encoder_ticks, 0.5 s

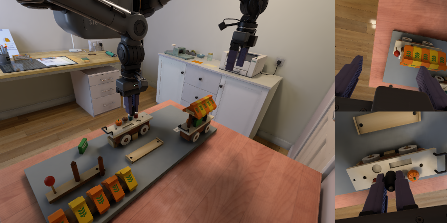R joints 97 28 -112 116 -71 -2 -1, 391 -113 157, 0 0 -100, -4 -100 0, 18. L joints 119 22 -129 72 -73 34 135, 604 238 331, 0 0 -100, 0 -100 0, 94. Torso joints 626. Base. Camera 839 -454 486, -54 67 -51, 74 66 9
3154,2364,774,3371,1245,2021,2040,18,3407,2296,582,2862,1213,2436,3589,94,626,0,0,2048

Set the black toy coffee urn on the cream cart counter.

3098,2292,762,3299,1272,1988,2020,0,3407,2296,582,2862,1213,2436,3588,94,626,0,0,2048
